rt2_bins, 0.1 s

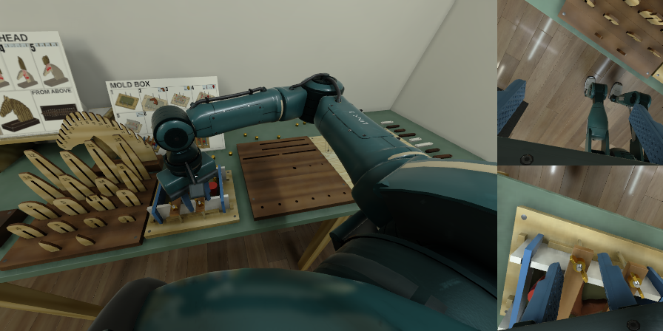R 378 -64 87, 0 0 -100, -19 98 0, 38. L 438 325 298, 0 0 -100, 0 -100 0, 110. Base. Head -31 43. Camera 100 -43 441, 62 -38 -68, -52 -85 0

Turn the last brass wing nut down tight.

0 128 128 127 128 128 129 168 128 128 128 128 128 128 0 128 128 128 128 128
